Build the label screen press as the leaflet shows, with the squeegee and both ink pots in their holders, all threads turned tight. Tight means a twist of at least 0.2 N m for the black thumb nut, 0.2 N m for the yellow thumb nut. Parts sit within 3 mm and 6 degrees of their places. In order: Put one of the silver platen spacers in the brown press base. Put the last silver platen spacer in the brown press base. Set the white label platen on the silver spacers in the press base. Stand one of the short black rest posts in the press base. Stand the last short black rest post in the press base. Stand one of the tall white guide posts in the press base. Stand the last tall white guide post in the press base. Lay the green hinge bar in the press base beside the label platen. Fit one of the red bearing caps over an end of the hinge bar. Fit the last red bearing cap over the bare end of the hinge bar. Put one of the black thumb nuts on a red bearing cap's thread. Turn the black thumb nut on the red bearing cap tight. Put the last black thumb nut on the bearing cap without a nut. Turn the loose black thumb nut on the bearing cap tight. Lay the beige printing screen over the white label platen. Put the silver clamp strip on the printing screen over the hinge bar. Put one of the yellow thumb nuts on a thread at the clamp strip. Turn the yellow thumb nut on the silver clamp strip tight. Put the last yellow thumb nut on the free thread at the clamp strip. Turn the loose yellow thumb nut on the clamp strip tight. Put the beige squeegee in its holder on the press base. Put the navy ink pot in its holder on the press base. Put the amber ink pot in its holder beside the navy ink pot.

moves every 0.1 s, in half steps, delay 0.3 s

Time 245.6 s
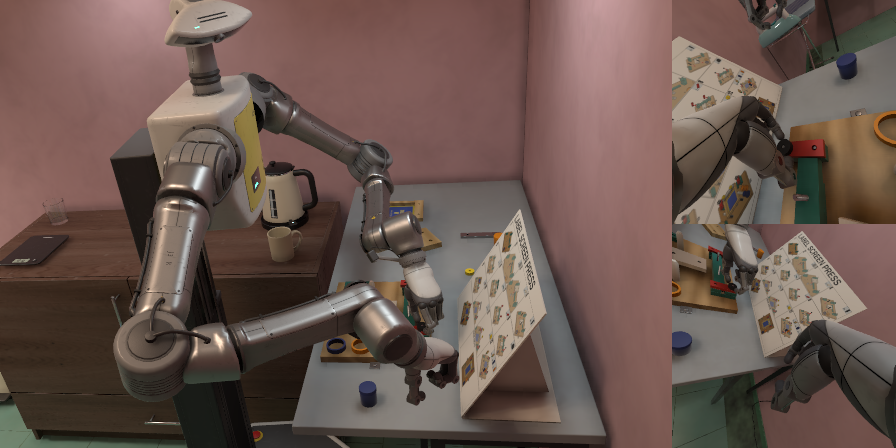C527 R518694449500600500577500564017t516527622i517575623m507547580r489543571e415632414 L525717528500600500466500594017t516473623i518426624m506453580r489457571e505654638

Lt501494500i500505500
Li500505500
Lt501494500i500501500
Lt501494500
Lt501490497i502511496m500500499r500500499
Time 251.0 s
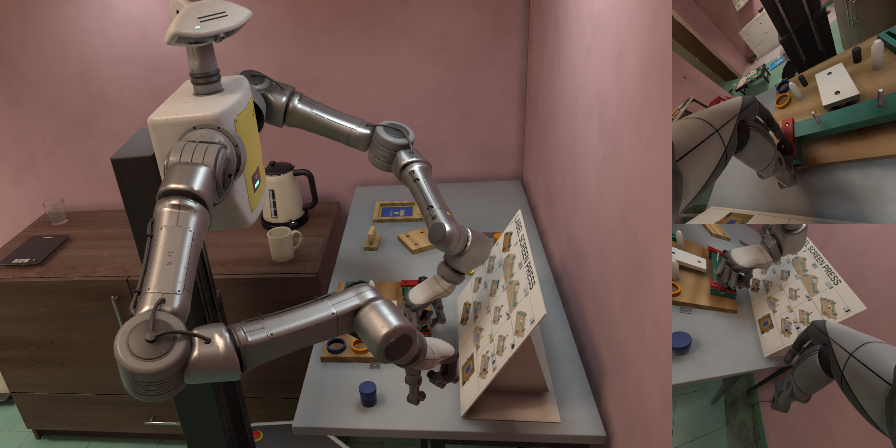C527 R518694449500600500577500564017t516527622i517575623m507547580r489543571e415632414 L525718527500600501598500521017t516473622i517426623m507453580r489457571e518629598

hold
Lt501496500i501504500
Lt501496500i499500500
Lt500496500i499499500
Lt500497499i500505498
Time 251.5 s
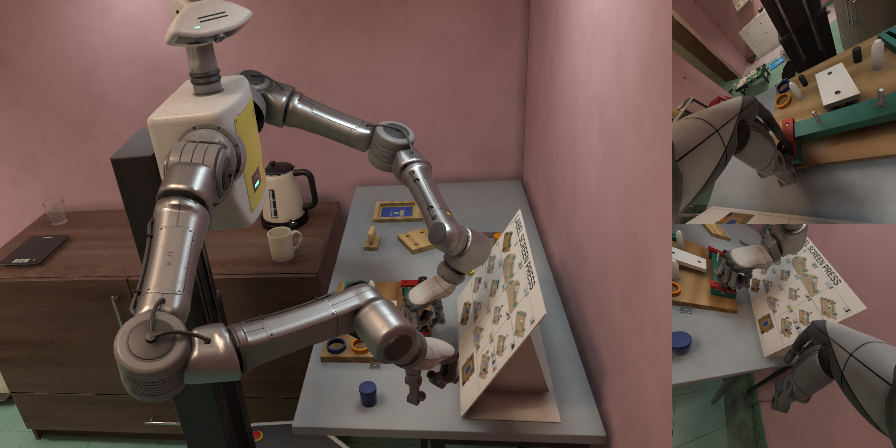C527 R518694449500600500577500564017t516527622i517575623m507547580r489543571e415632414 L525718527500600501598500521013t516470622i518428623m507453580r489457571e518629598

Lt501487496i503516494m500500497r500500498
Lt502478491i505525488r500500497
Lt502475489i505526486m500500496r500500497
L497498503498504499500t502474489i505526486m500500497r500500497
L497498503498522499500t502474489m500500497r500500497
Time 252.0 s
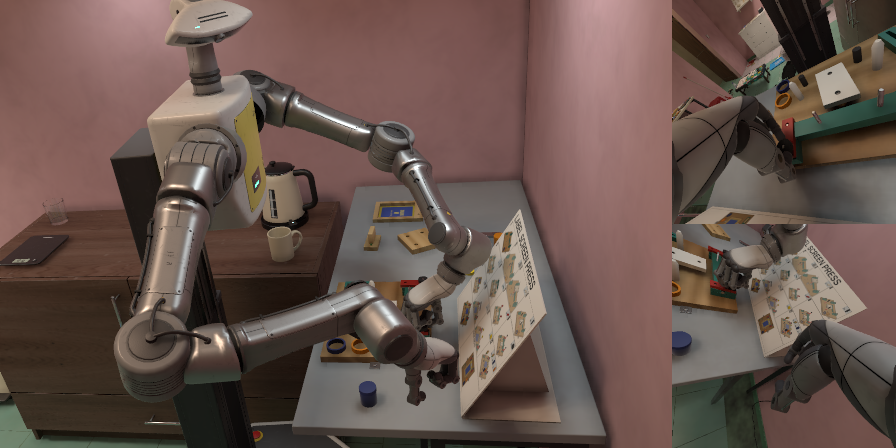C527 R518694449500600500577500564017t516527622i517575623m507547580r489543571e415632414 L525718527500600501598500521008t517466622i518430623m507453578r489457570e518629598

L497498503500544500500t502474489m500500497r500500497
L497498503501554498500t502474489m500500497r500500497e479496434
L496496502500550497500t502475490m500500497r500499497
L494496501498532499500t502475490m500500497r500499497
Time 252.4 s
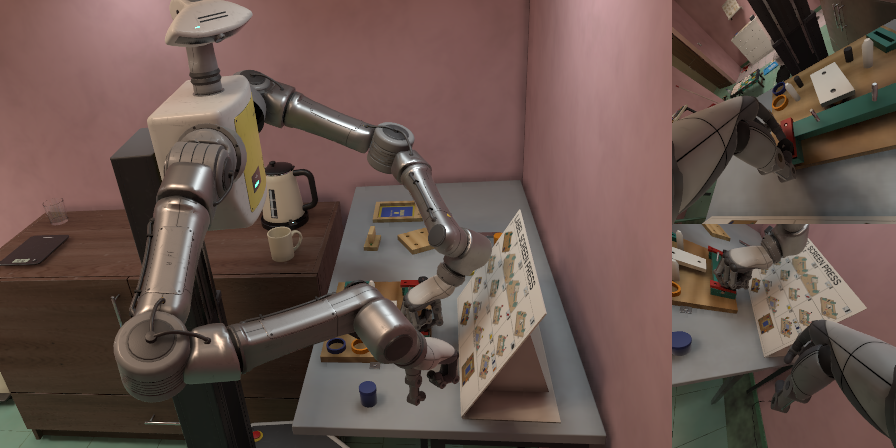C527 R518694449500600499577500564017t516527622i517575623m507547580r489543571e415632414 L525718527500600500600500509007t517465621i519431623m507453574r489457566e517629596

L494496501500514500500t502475490m500500497
Lt502475490m500499498r500499498
L496498502t502475489m500499498
L496498502500504500500t502475489m500499499r500498499
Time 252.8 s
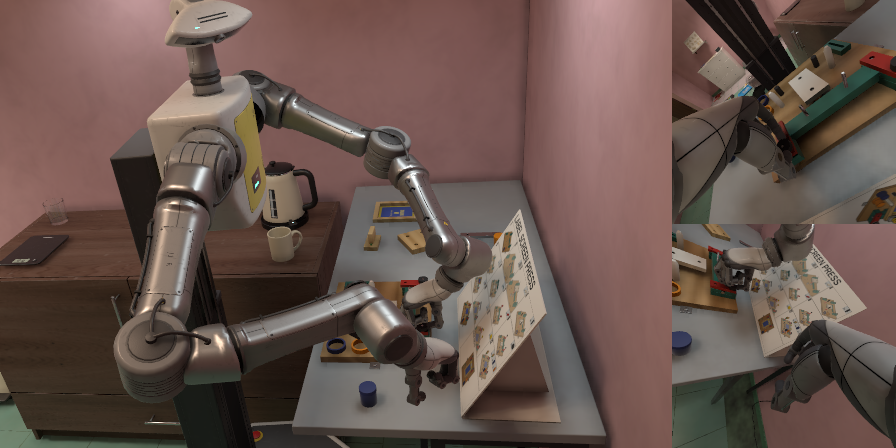C527 R518694449500600500577500564017t516527622i517575623m507547580r489543571e415632414 L525718527501600499598499480007t517465622i519431623m507453570r489456562e514629588

L494498501500522500500t502475489e484510475
L496498499500542500500t502475489
L496498499500550500500t502475489
L494498501500552500500t502475489
L494498501500552500500t502475489
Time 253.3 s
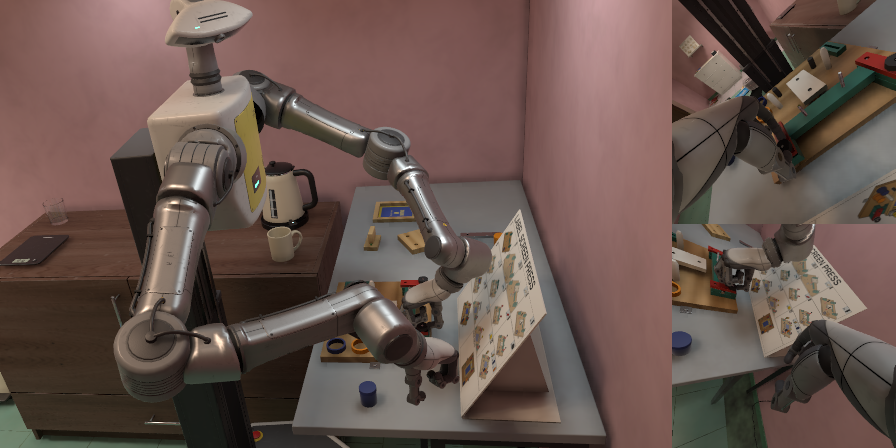C527 R518694449500600499577500564017t516527622i517575623m507547580r489543571e415632414 L525718527501600500597499474007t517465622i519431623m507452568r489454560e513629586

L494498501502548501500t502475489
L494498501502532501500t502475489
L494498501500514500500t502475489
Lt502475489
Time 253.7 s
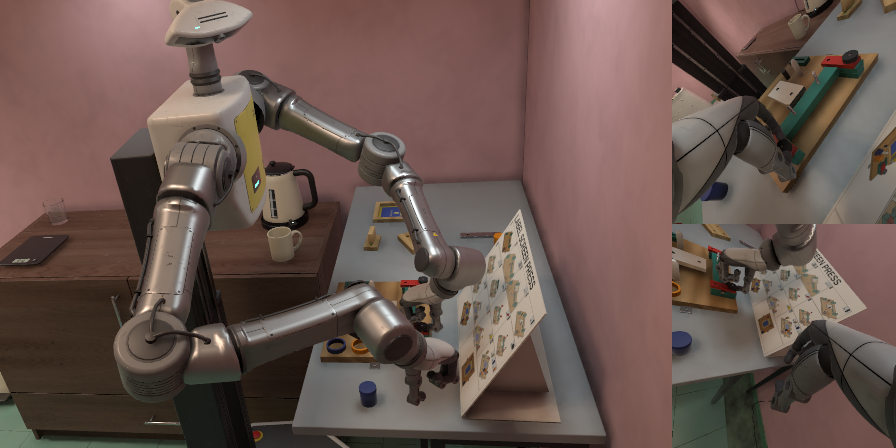C527 R518694449500600500577500564017t516527622i517575623m507547580r489543571e415632414 L525718527501600499581499442008t517465622i518430623m507452568r489453560e510629579

Lt502475489
L494498501500506500500t502475489i505527485
L494498501500522500500t502475489
L493498499500540500500t502475489
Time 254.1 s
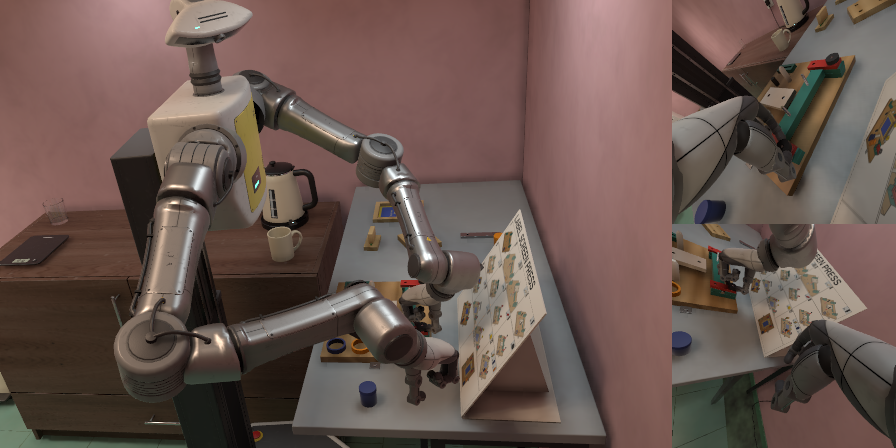C527 R518694449500600500577500564017t516527622i517575623m507547580r489543571e415632414 L525718527501600500573499432008t517465622i518430624m507452568r489453560e509629577

L493498499500548500500t502474489
L490498500502546501500t502474489
L488498498502530501500t502475489
Lt502474489
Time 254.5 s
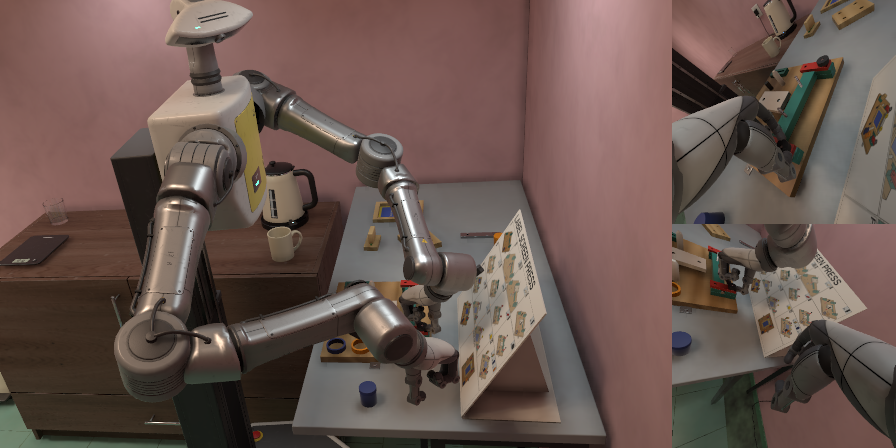C527 R519694449500600500577500564017t516527622i517575623m507547580r489543571e415632414 L526718527501600500563499423007t517465622i519431624m507452568r489453560e508629576

Lt502475489
Lt502475489
Lt501481493i503520490
L486496499t500493498i501507497
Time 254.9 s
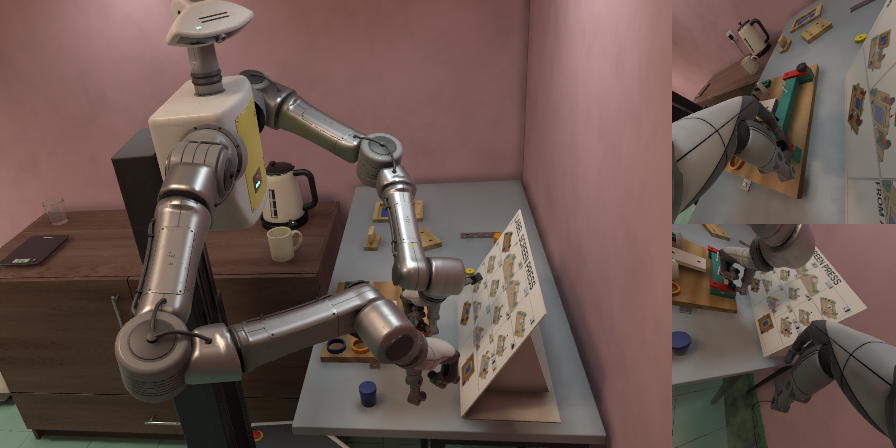C527 R519694449500600500577500564017t516527622i517575623m507547580r489543571e415632414 L526718527501600500546499411007t517465622i519432623m507452568r489453560e508628575

Lt500501500i501500500
L486494499i501499500
Lt500501500
L494494501t500500499i500500499
L496494502t500502499i500498499
L497486503t499506500i499495499m500501504r500501503e502488494
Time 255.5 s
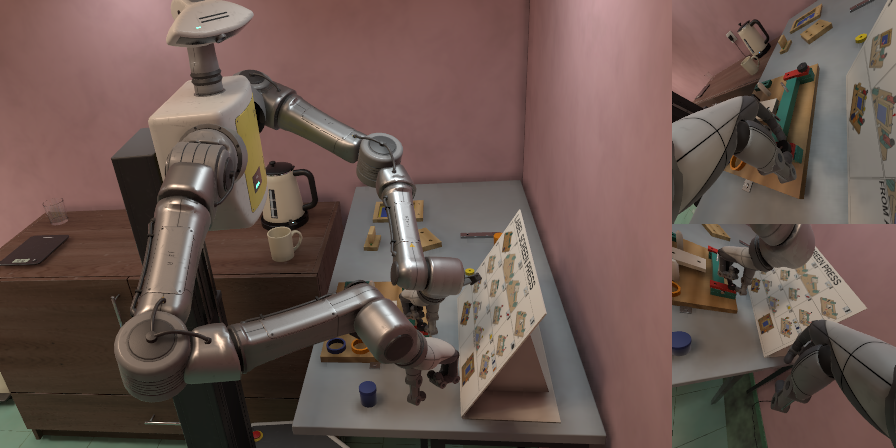C527 R518694449500600500577500564017t516527622i517575623m507547580r489543571e415632414 L525717527501600500545500411010t517467622i519430624m507452568r489453560e508628575

L500476503i498495500m500501507r500501506
L500454503i498498500m500502508r500501506
L497436503m500500507r500501506
L496442505i500501500m500500505r500502505
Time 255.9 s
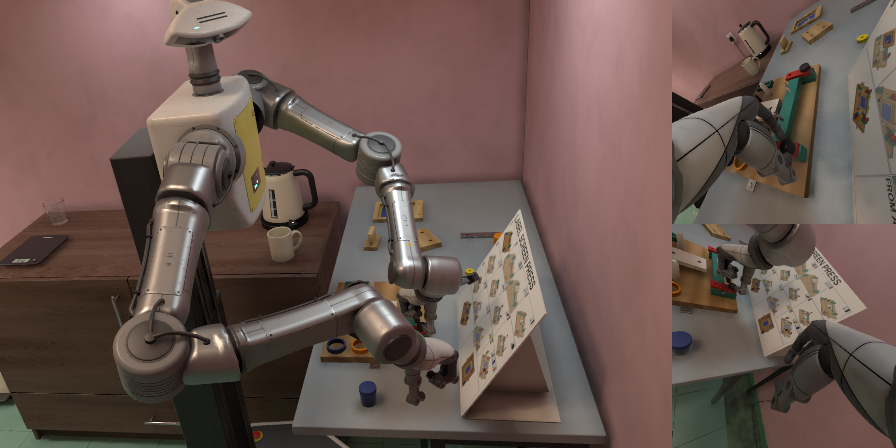C527 R518694449500600500577500564017t516527622i517575623m507547580r489543571e415632414 L524716526501600500545500411014t516469621i519427623m507452569r489454561e509627575

L496462505
L497480503
Lm500500501r500500501
L499498502
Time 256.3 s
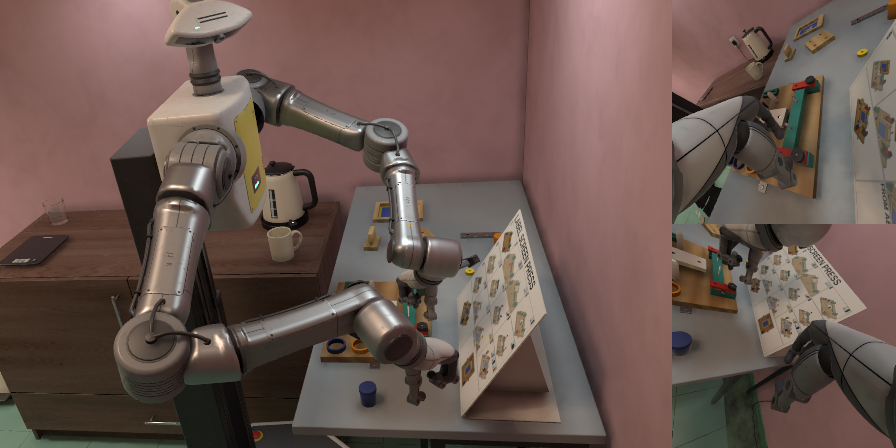C527 R518694449500600500577500564017t516527622i517575623m507547580r489543571e415632414 L525705527501600500545499411018t516473622i517425623m507453578r489456569e513620579

hold
hold
Lt499503504i499495505
Lt497512510i498484511
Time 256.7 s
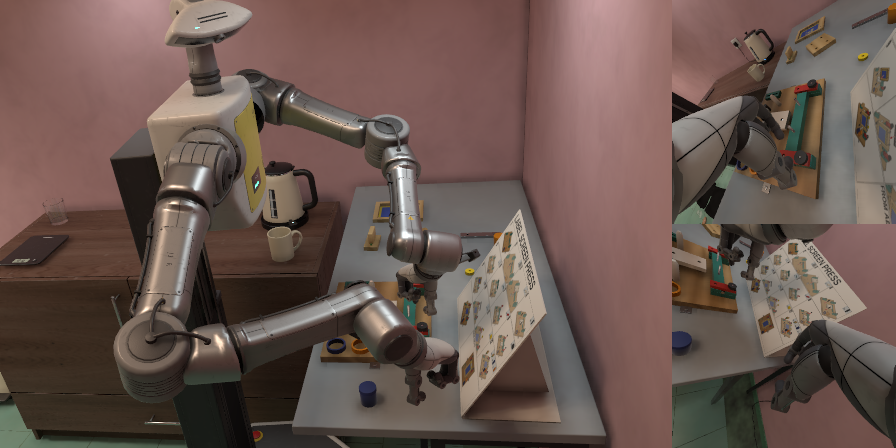C527 R518694449500600500577500564017t516527622i517575623m507547580r489543571e415632414 L525703527501600500545500411018t516473622i517425623m507453580r489457571e514619579

Lt495526512i499472511
Lt494530507i500472505
Lt496523500i501484500
Lt498512498i501492498
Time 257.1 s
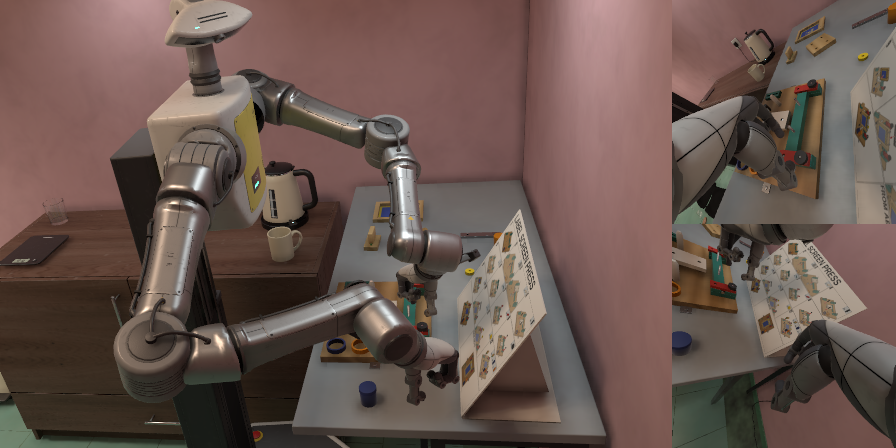C527 R518694449500600500577500564017t516527622i517575623m507547580r489543571e415632414 L525703527501600500545500411032t514481630i515413633m507453580r489456571e514619579

hold
hold
hold
hold
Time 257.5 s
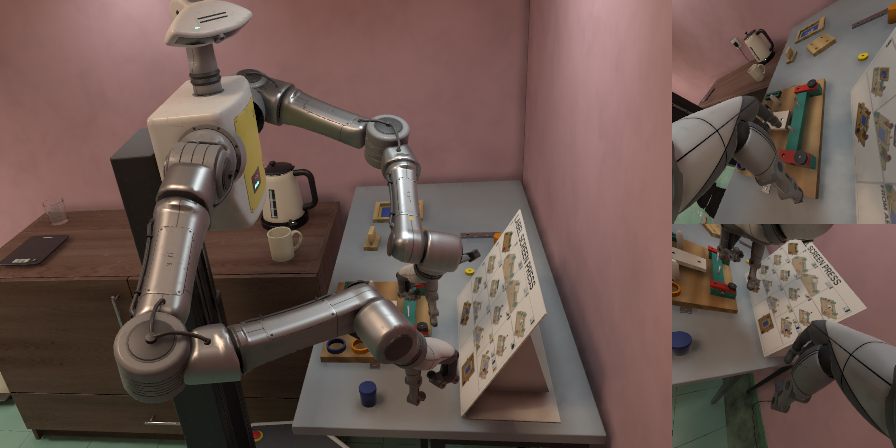C527 R518694449500600500577500564017t516527622i517575623m507547580r489543571e415632414 L525703527501600500545500411072t509509633i516389634m507453580r489456571e514619579

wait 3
L497500520500492500500t501496501i500508502
L499502543500482500500t501493501i500511502e518498538
L501506575497470500500t502490500i500513501e534496573
L503508602497458500500t502490500i500511500
L502510619499450502500t502491500i500510500
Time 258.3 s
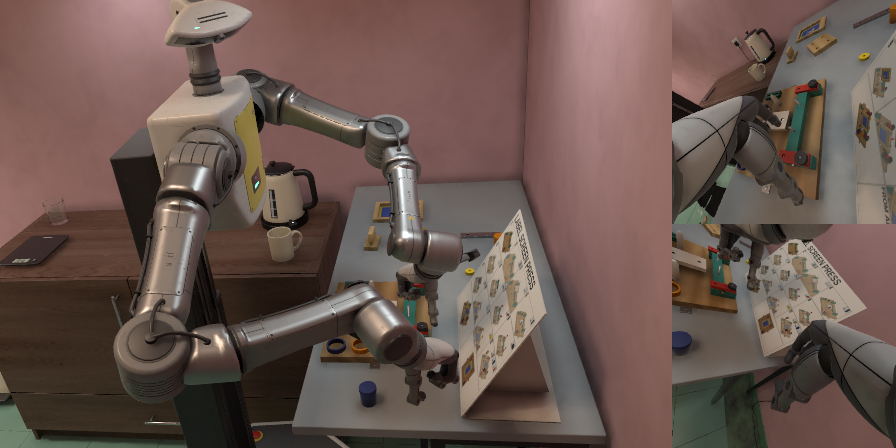C527 R518694449500600500577500564017t516527622i517575623m507547580r489543571e415632414 L525703528501600500547500412071t509509633i516389634m507453580r489456571e515619581

L501510627500448503500t502491500i500510500
L501510627500446503500t502490500i500511500e513504634
L502512625502446501500t502489500i500511500e501498636
L502512625502448501500t502490500i500511500e490500633
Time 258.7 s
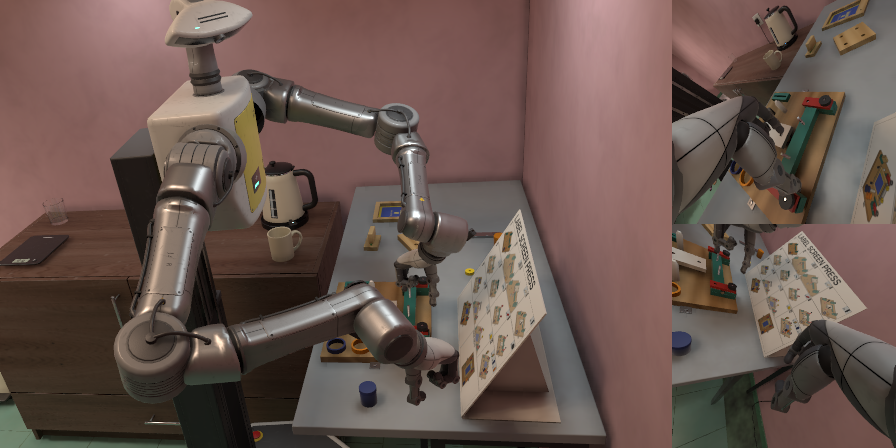C527 R518694449500600500577500564017t516527622i517575623m507547580r489543571e415632414 L526705548501600499571499429050t511496634i516406636m507453580r489456571e523619604

L502512625499448502500t502490500i500505500e480498633
L501512627499446502500t501492500i499505500e470496630
L502510625500448500500t501493500i499504500e462496621
L501510624500448500500t500495499i501512498m500500499r500500499e454490617
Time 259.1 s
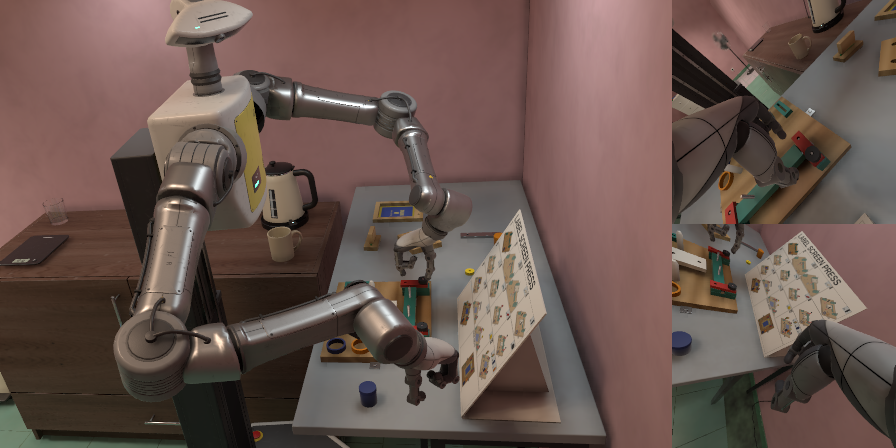C527 R518694449500600500577500564017t516527622i517575623m507547580r489543571e415632414 L527708575501600500593499462031t513484634i516420636m507453580r489456571e523619635

L501512624499448502500t500501500i501502500m500499500r499500500
L502512625499448502500t500500501i500499500r499500500
L502512622500448500500t500499501m500500501r500500501
L502512622500448500500e438486581
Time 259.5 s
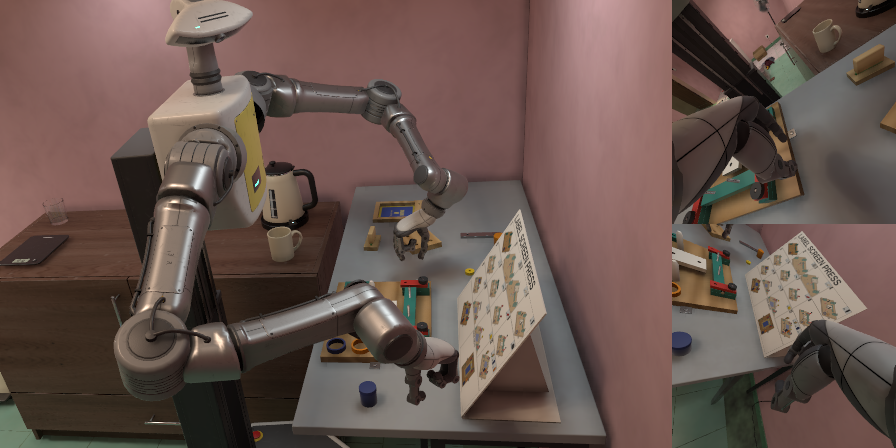C527 R518694449500600500577500564017t516527622i517575623m507547580r489543571e415632414 L528710602501600500600499502018t515474634i516427635m507453580r489456571e515617664

L502512625500448500500e441482570
L502510625500448500500e443484562
L502510622500448500500e439488556
L502512622500448500500e445492546
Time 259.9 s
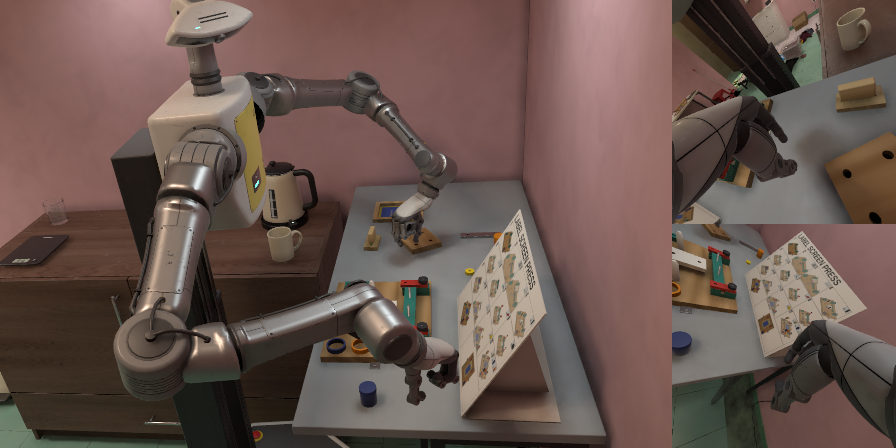C527 R518694449500600500577500564017t516527622i517575623m507547580r489543571e415632414 L528713629500600500591500541018t515474635i516426635m507453580r489456572e501614685

L501512624500448500500e451496538
L502512622500448500500e451500532
L502512622500448500500e456504526
L502510619500450500500e468506518
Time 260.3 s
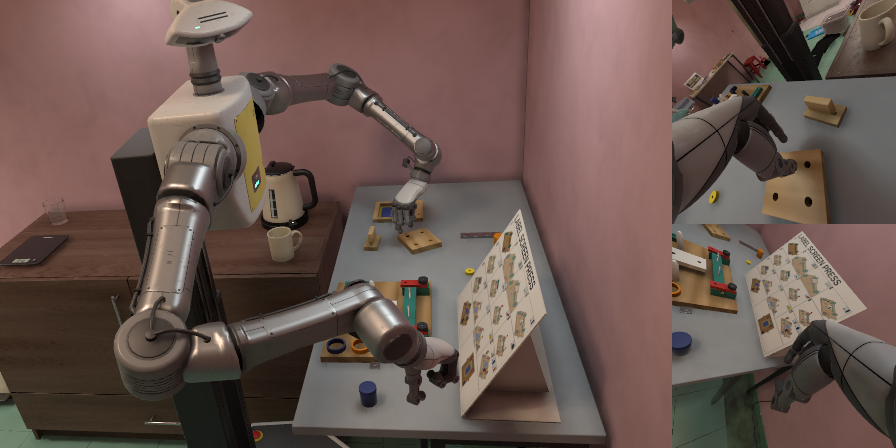C527 R518694449500600500577500564017t516527622i517575623m507547580r489543571e415632414 L529716656500600500567500574017t515473635i516426635m507453581r489456572e488611698

L502510607501454498500e477510512
L500508580501466498500
L500504551501478498500
L500500523
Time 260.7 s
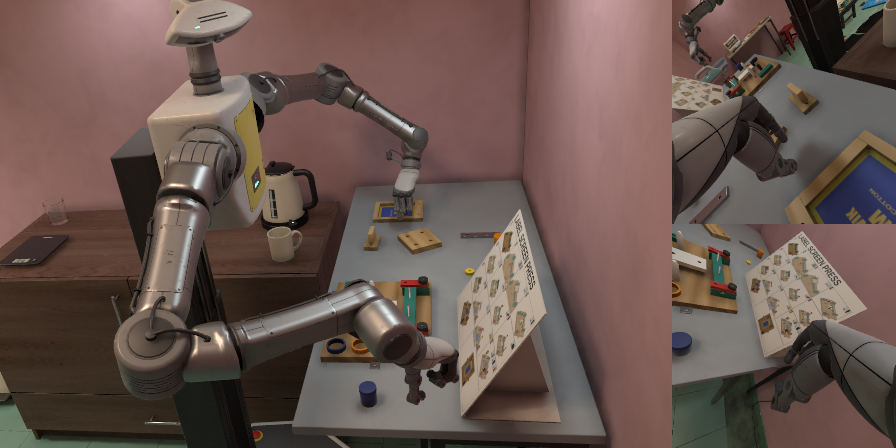C527 R518694449500600499577500564017t516527622i517575623m507547580r489543571e415632414 L530719683500600499534501594017t515473635i516426635m507453581r489456572e478611704

hold
L497498497500500500500
hold
L497500500t501497500i500502500
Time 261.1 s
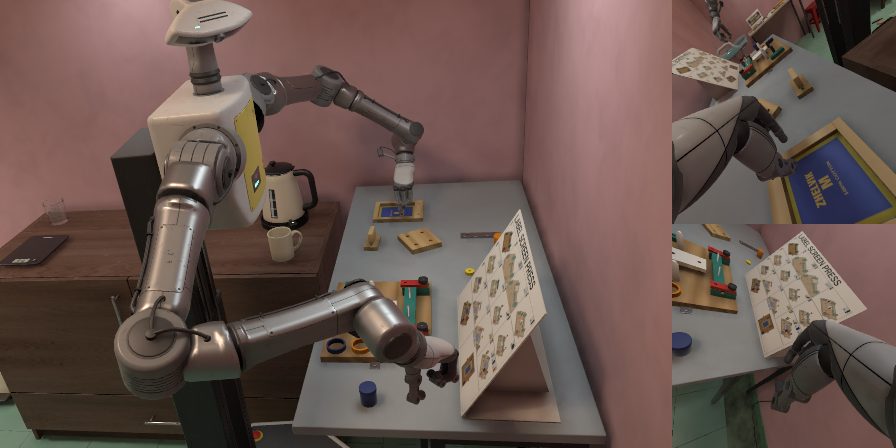C527 R518694450500600499577500564017t516527622i517575623m507547580r489543571e416632414 L531720696501600499516500599017t515473635i516426635m507453581r489456572e475613706

L495506496t500495499i500503499r500500499
L491514492t501489498i501509498m500500497r500500497
L489524491t500499500i500501500m500499500r500500499
L491532492t500495499i500504500m500500499r500500499
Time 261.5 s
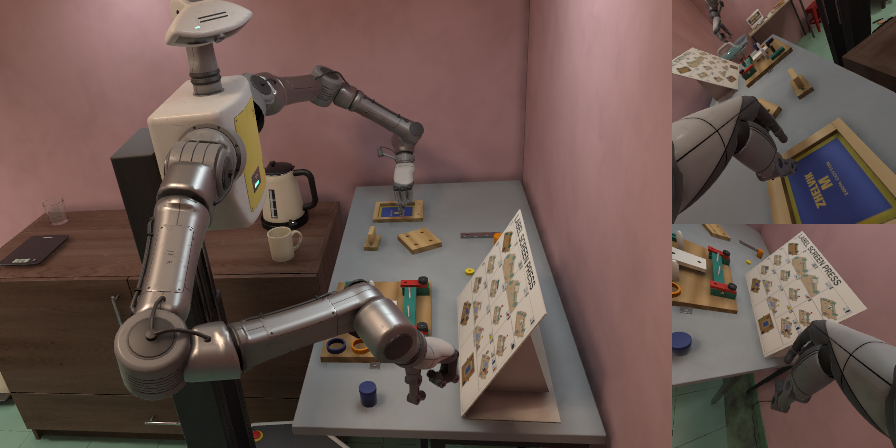C527 R518694449500600499577500564017t516527622i517575623m507547580r489543571e416632414 L531720695500600499516500599017t515473635i516426635m507453581r489456572e475613706

L494526495502498501500t499505501i499497501m500500502r500500502
L496518499m500500501
Lr500500501
hold
